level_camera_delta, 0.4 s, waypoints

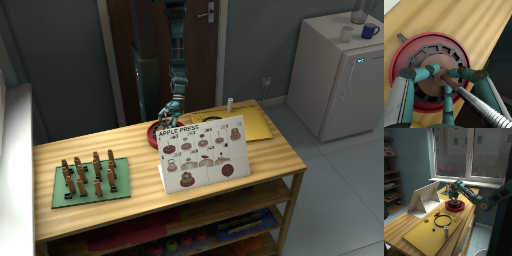R -148 1258 1475, -50 86 -12, -44 -12 89, 28, tips 0 -28 152, 9 5 146, -24 14 152. Base. Camera 1344, 0 65 76, 100 1 0

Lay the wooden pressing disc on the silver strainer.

R500500500499500501506t500496500i503502501m498502500 B500500499
